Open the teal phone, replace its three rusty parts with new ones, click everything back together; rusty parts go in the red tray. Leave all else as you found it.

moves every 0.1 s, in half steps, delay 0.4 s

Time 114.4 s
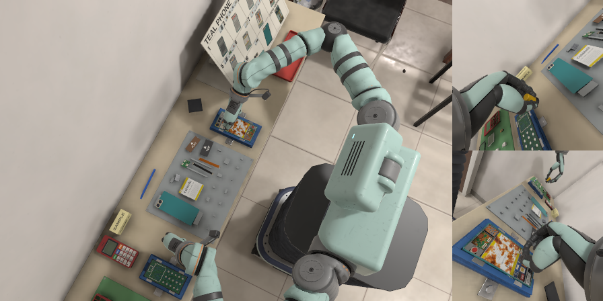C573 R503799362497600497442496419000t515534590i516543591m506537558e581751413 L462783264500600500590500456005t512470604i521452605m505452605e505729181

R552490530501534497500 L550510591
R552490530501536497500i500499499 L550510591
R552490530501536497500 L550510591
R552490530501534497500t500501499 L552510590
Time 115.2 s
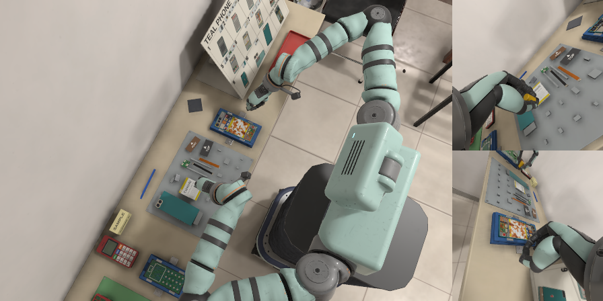C573 R524796376499600499408498461000t514534590i516543591m506537558e609737417 L484789305500600500590500456005t512470604i521452605m505452605e479743221

R504496500499502498500 L550510589
L550510589
L549512588
L547512584
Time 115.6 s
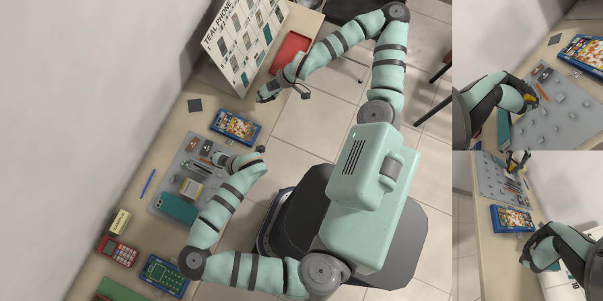C573 R532795380499600500402499479000t514533590i516543591m506537558e620731415 L495792326500600500590500456005t512470604i521452605m505452605e478744247

Rt501502499 L542514573e542524573
L531520551
L517520530
L507510510
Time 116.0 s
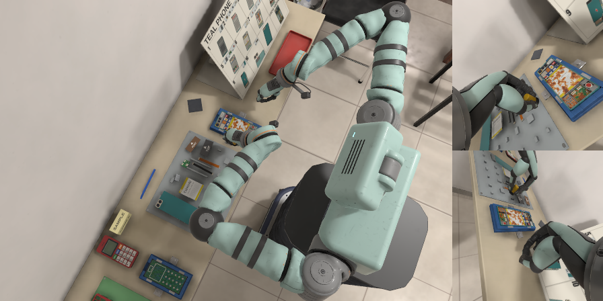C573 R532795381500600500402500479000t514533590i516543591m506537558e620731415 L506795346500600499590500456005t512470604i521452605m505452605e485744271

hold
L500498496
R501498497
Rt503502504i501496500m499498497
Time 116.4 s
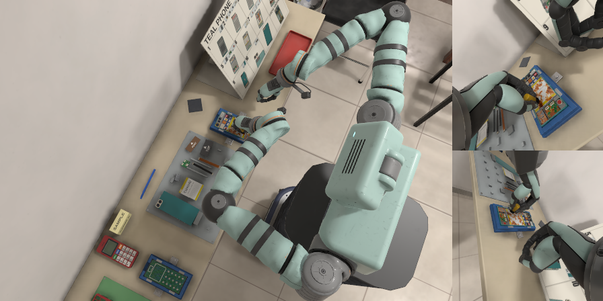C573 R532795381500600500402500479000t515533590i516543591m506537558e620731415 L512800356500600500590500456005t512470604i521452605m505452605e493748283

Rt503504504i500506504
Rt503506502i500508504m499498497 L501496497
Rt504513495i501508504
Rt504513495i501508504m500499499
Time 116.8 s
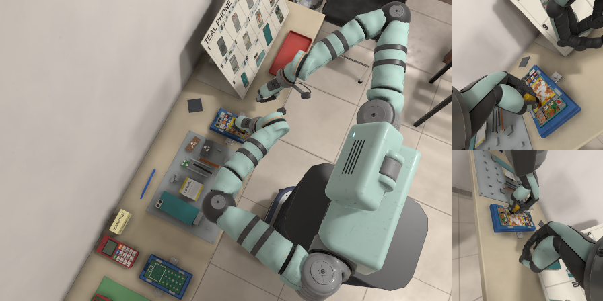C573 R532795380500600500402500479000t515534590i516543591m506537557e620731415 L512800356500600500590500456005t512470604i521452605m505452605e493749283

Rt503513494i501507503
Rt503512493i500506502
Rt503512493i500504502
Rt502512492
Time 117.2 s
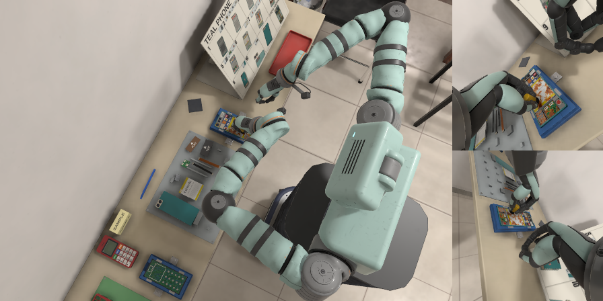C573 R532795380500600500402500479000t519541592i517551596m505534554e620731415 L512800356500600500590500456005t512470604i521452605m505452605e493749283

Rt502511491
Rt502511491i500502502
Rt501508492
Ri500502502
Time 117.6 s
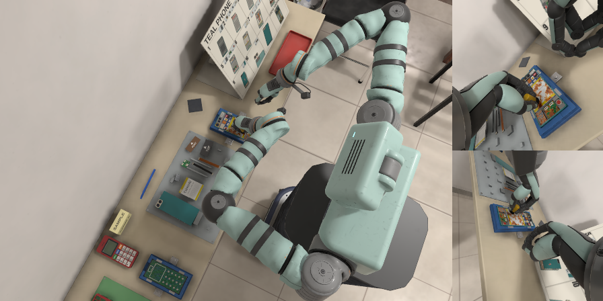C573 R532795380500600500402500479000t522555584i517559600m505534554e620731415 L512800356500600500590500456005t512470604i521452605m505452605e493749283

Rt500505495i500501502
Rt501504496i500501501
R500496496t502503496i500501501
Rt501503497i500501501
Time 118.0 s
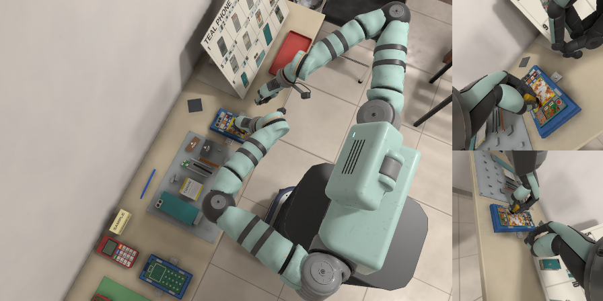C573 R532795380500600500402500479000t524564578i517564602m505534554e620731415 L512800356500600500590500456005t512470604i521452605m505452605e493749283

Rt501502498
Ri500501501
Ri500501501
Ri500501501
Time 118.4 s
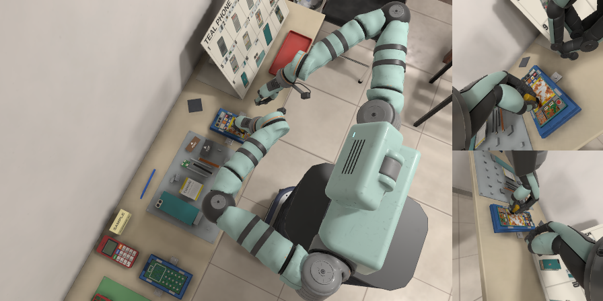C573 R532795380500600499402500479000t526566576i517568604m505534554e620731415 L512800356500600500590500456005t512470604i521452605m505452605e493749283

Ri500502501 L498504496
Ri501502501 L498512496
Ri501502501 L498514496
Ri500503500 L501510497
Ri500503500 L501506497
Ri500503500 L501506497
